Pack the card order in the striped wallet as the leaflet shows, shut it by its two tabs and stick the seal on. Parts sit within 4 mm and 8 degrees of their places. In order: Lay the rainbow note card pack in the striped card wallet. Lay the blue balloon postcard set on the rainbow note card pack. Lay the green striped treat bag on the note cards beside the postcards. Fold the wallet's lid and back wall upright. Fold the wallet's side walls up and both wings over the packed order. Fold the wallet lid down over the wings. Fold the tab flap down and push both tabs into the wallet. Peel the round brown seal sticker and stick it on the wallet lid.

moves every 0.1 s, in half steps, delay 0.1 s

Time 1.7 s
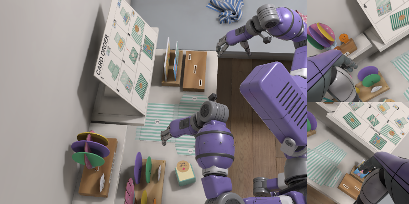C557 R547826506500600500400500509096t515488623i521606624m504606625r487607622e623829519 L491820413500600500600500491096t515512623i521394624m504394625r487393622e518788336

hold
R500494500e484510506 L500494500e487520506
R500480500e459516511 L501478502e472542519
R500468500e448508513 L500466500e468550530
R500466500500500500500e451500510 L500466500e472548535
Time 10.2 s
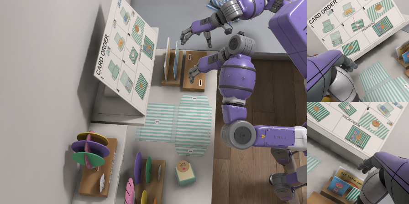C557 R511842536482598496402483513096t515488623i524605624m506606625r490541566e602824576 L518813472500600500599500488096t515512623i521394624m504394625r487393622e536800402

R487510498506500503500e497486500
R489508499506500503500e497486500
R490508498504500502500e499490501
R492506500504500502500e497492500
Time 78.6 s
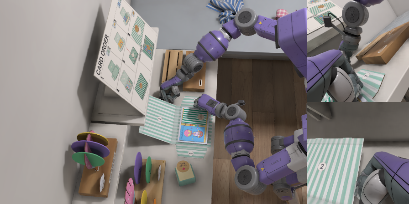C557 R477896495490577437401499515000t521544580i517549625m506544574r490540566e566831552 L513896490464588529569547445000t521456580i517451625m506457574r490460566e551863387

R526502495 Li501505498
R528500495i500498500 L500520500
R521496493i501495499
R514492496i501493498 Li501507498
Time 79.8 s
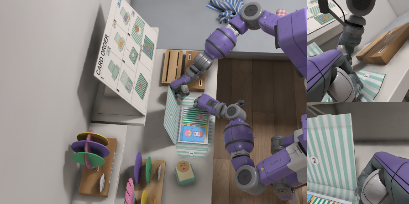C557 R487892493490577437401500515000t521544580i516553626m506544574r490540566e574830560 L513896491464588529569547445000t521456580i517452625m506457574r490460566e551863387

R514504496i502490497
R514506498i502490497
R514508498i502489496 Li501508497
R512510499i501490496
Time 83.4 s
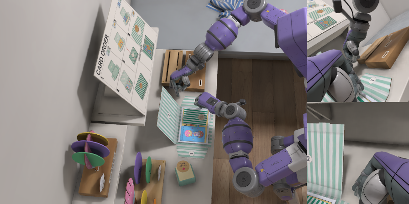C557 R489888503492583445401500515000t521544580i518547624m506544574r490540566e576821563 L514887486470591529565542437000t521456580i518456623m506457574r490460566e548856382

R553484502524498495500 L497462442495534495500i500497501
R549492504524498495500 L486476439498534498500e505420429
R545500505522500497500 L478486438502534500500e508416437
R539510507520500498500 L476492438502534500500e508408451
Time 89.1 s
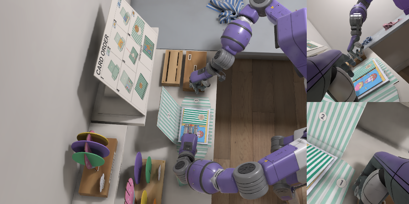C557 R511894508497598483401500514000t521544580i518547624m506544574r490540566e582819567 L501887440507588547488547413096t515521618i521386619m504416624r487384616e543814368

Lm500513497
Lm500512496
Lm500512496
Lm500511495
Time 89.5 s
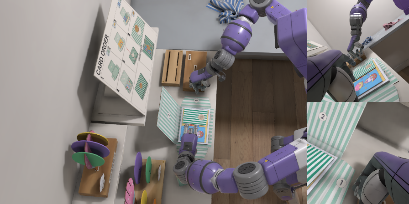C557 R511894508497598483401500514000t521544580i518547624m506544574r490540566e582819567 L501887440507588547488547413096t515521618i521386619m504430620r487384616e543814368

R500504500 L500504502m500511494
R500512500 L502514504m500511494
R502516498 L502518504m501510493e502516498
R502514498 L500514502m501509493e501520496
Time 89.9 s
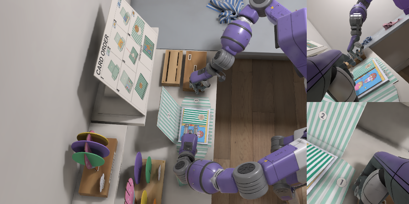C557 R511895508497598483401500514000t521544580i518547624m506544574r490540566e582820567 L502888441507588547487547413091t515521618i521385619m504445613r487384616e543815368

R500508496 L498508502m500509492e503514496
R499506492 L501508508m500508492e500512500
R499506488 L502508514m499508492e502510500
R499504488i499502501 L504506518m500507491e500514500
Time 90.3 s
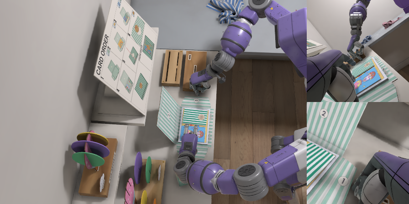C557 R511896507497598483401500515000t521544580i518546624m506544574r490540566e581820566 L501889441506589546488546412086t516521618i521386619m505456604r487384616e544817368

R499504490 L504506518m500506491e500518500
R499504490i499503501 L504506516m501506491e502512500
R499502490 L503502512m501505491e500512500
R501498490 L503498512m500505491e502510498
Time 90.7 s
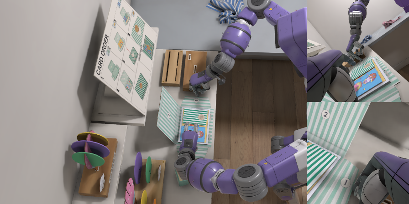C557 R511896506497599483401500515000t521544580i517546624m506544574r490540566e580821566 L502889444506589545488546412082t515522617i521386619m505465592r487384616e544819368

R499494488i499504501 L503496512m500504491e502510498
R499490488 L503492512m500503492
R499486488 L503486512m500501493
R500482486 L504482514m500499495
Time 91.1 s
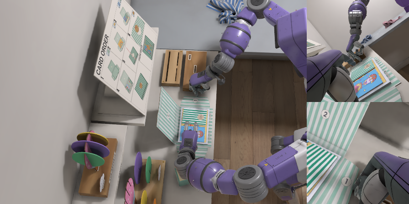C557 R511895506498599484401500515000t521544580i517549625m506544574r490540566e580820565 L502889445506589545488545412081t516524617i521386619m505470581r487384616e544819367

R500480484 L504480516m500499496
R500480482 L506480517m500498497
R499480478i499500500 L506480519m500498497
R499482474 L507482523m500498497
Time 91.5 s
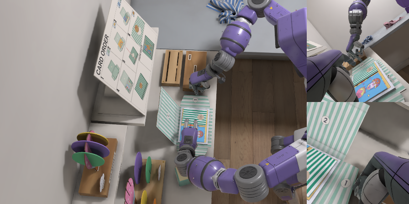C557 R510891505497599484401500515000t521544580i517549625m506544574r490540566e580818566 L502885446506589545488545412082t516524617i521386619m505469575r487384616e544817367

R500488480i500501500 L504490518m500498497
R501502496i500499500 L502502500m500498497
R503510510 L500508486m500498497
R504512518 L498510480m500498497
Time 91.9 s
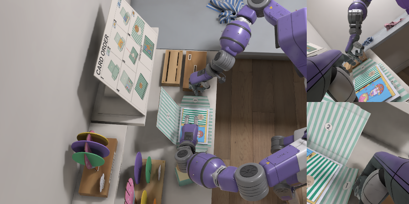C557 R510889503497599483401500515000t521544580i517549625m506544574r490540566e580818565 L502882447506589545488546412082t516522617i521386619m505466570r487384616e544816366

R504508520 L497510478m500498497
R502506520 L497508476m500497497
R502510516 L497510478
R502518514 L498518482m500497498
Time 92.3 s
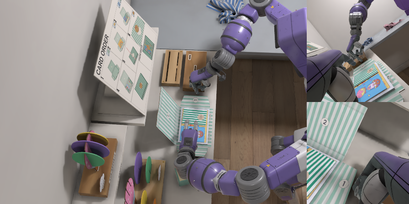C557 R511890506497598483401500514000t521544580i517548625m506544574r490540566e582818567 L502884443507588546488547413082t515521618i521386619m505463567r487384616e545817365

R501518508 L499518490m500497498
R500512504 L500510496
Re496496497
hold
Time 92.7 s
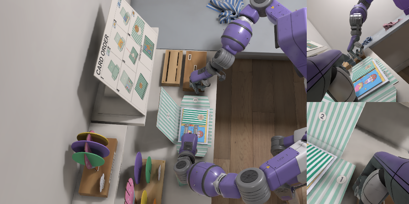C557 R511894508498598483401500514000t521544580i517548625m506544574r490540566e583819567 L501887440507588547488547413084t515521618i521386619m505460564r487384616e545819365

hold
hold
R498510496499500510500 L500510502500498500500
R495518495496500521500 L500518504500496500500
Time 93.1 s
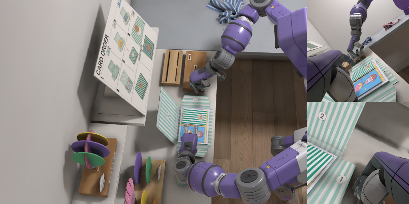C557 R511894508497598483401500514000t521544580i517548625m506544574r490540566e583819567 L502887440507588547488547413084t515521618i521386619m505459564r487384616e545819365

R499516490493502525500 L501516510
R503508488493504527500 L502506516
R502502486493506529500i500499500 L502500518
R502498484493508529500 L502498518
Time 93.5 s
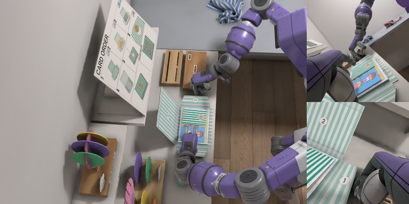C557 R510896506478595479403481517000t521544580i517548625m506544574r490540566e587828569 L502889443506588546489547412084t515521618i521386619m505459564r487384616e545821366

R504492481493508529500 L502492520
R503490477493508527500e501528496 L504486520
R503494477493508527500 L505488522
R501500478493508529500 L503496522
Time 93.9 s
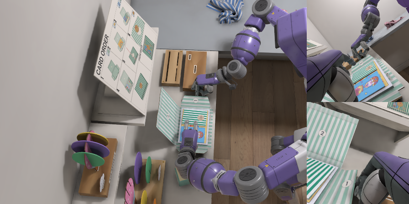C557 R510894503460589477409465523000t521544580i517547624m506544574r490540566e588833569 L502888446506588547489547412084t515521618i521386619m505459564r487384616e544820366

R502508480493510529500 L502506518
R504518483495510527500i500501500 L501514512
R503518488499510524500 L501514510
R503516488501508522500 L501510510
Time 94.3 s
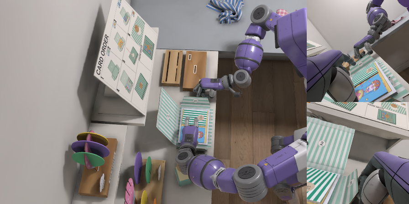C557 R510895499441578477420448531000t521544580i517547624m506544574r490540566e587843566 L503888449506588546489547412084t515521618i521386619m505459564r487384616e544820368

R501510490e488520483 L501506510
R499504492500502504500 L501504508
R497498492i499503501 L501502506
R499498492 L501502506
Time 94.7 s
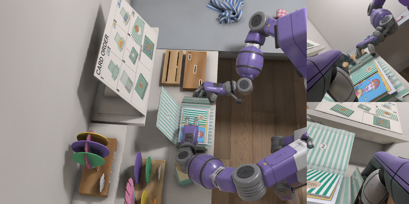C557 R510897497433571479427441534000t521544580i518546624m506544574r490540566e586848562 L503889451506588546489547412084t515522618i521386619m505459564r487384616e543821369

R499494490i499504501
R499494488
R497494488
R497494488i499503501
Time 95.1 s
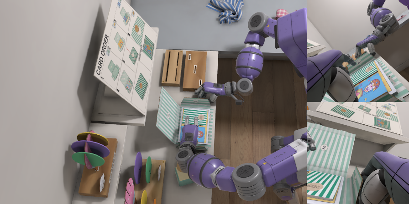C557 R510896496432571480427440534000t521544580i517548624m506544574r490540566e585848562 L503889451506589546489546412085t515522617i521386619m505459564r487384616e543821369

R498496486
R498498486
R499500488
R497502490i500499499 L500502504
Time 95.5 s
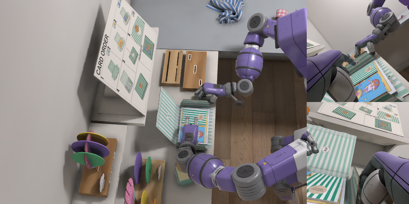C557 R509895494432571480427440534000t521544580i517551626m506544574r490540566e584848561 L503889451506589546489546412085t515522617i521386619m505459564r487384616e543821369

Ri500498499
Ri500499500
Ri501497499
Ri501496499
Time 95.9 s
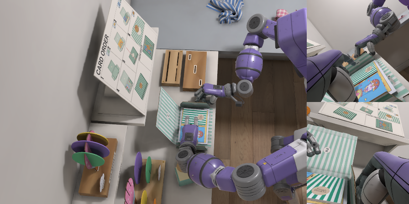C557 R509894493432571480427440534000t521544580i517552625m506544574r490540566e583849560 L503889451506589546489546412085t516522617i521386619m505459564r487384616e543821369

R500504498i501495499
R500508504
R499510510i500496499
R499512508i500496499 L500500504
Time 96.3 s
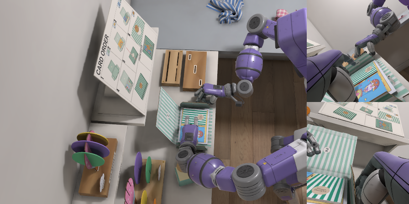C557 R509895494432571480427440534000t521544580i517548625m506544574r490540566e584849561 L503889451506589546489546412085t516522617i521386619m505459564r487384616e543821369

R500510502 L500498504
R500506496 L501496506
R499502494 L501492508
R499502494 L501490510
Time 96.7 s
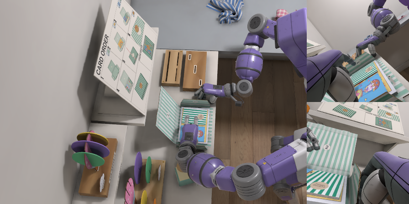C557 R509897494433571480427441534000t521545580i517546624m506544574r490540566e584849561 L503889452506589546489546412084t515522617i521386619m505459564r487384616e543821370

L501490512
R500502496i500501500 L504494514
L504498514
Rt501499501 L501502508
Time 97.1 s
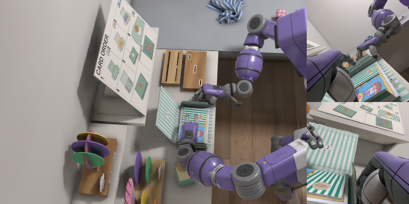C557 R509897494433571480427441534000t521544580i517546624m506544574r490540566e584849560 L503887454506589546489546412085t515522617i521386619m505459564r487384616e542820370

L500508504
Ri500502501 L502512504
R499500494 L503514506
R499500492 L503510512
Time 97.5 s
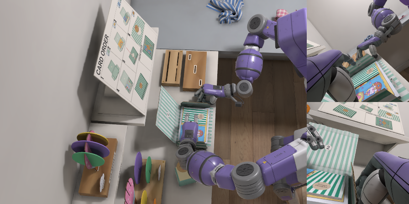C557 R509897494433571480427441534000t521544580i518546624m506544574r490540566e584849560 L503888454505589546489546412085t515522617i521386619m505459564r487384616e542820370

R497498488 L504506518
R496498486 L504502518
R498498484500498500500i500497499e487498492 L504502518
Rt499500500
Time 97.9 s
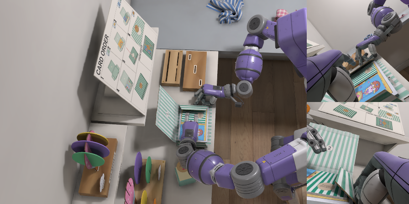C557 R509896493432571480427440534000t522544581i517552626m506544574r490540566e584850560 L503889455505589545489545412085t516523617i521386619m505459564r487384616e542820371

hold
R499504492i501494498
Ri501493498
Ri501492497
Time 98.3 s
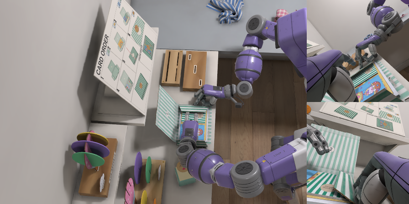C557 R509896493432571480427440534000t521544581i516552626m506544574r490540566e582849559 L503889456505589545489545411086t516523617i521386619m505459564r487384616e542820372

hold
Ri501492497 L503502510
Ri501492497 L503498510
R501504494i501491497 L503498508
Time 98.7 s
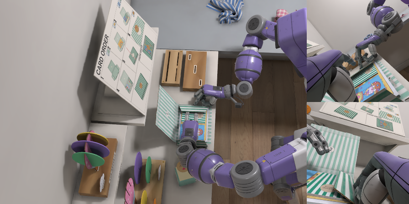C557 R509896493432571481428440534000t521544581i516552626m506544574r490540566e582849559 L503888456505589545489545411086t516523617i521386619m505459564r487384616e542820372

L503498508
Ri502490497 L503498506
L501498506
Ri502490496
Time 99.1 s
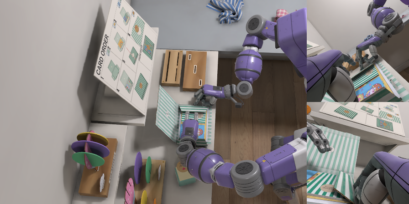C557 R509896493432571480428440534000t521544581i516552626m506544574r490540566e583849559 L503887456505589545489545412085t516523617i521386619m505459564r487384616e542819371

Ri502488495
Ri502487495
R501506494i502488496
hold
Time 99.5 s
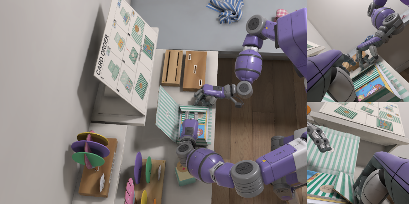C557 R509896493432571480428440534000t521544581i517550625m506544574r490540566e583849559 L503887456506589545489546412085t516522617i521386619m505459564r487384616e542819371

R501506494i502487495
hold
hold
hold
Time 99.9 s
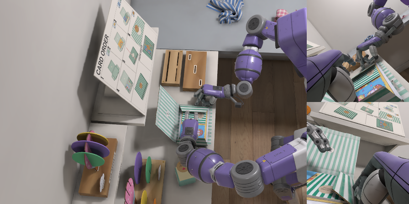C557 R509895493432571480428440534000t521544581i517547624m506544574r490540566e583849559 L503887456505589545489546412085t516522617i521386619m505459564r487384616e542819371

Ri502490496 L502500504
R501508496 L502498504
L500498504
R502508498 L501496506
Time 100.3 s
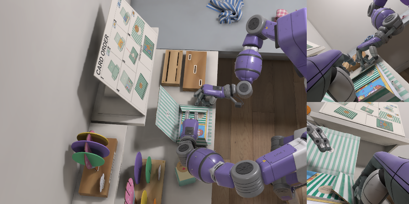C557 R509895493432571480428440534000t521544581i518547624m506544574r490540566e583849560 L503887456506589546489546412085t515522617i521386619m505459564r487384616e542819371

Ri501491496
R504508498i501492496 L501498506
hold
L500500504
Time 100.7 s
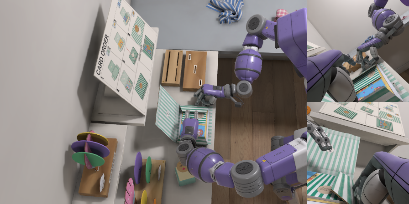C557 R509895493432571480428440534000t521543581i518546624m506544574r490540566e583849560 L503886457506589546489546412085t515522617i521386619m505459564r487384616e542819371

R502508498i502490496
Ri501491496
Ri501490496
Ri501493497
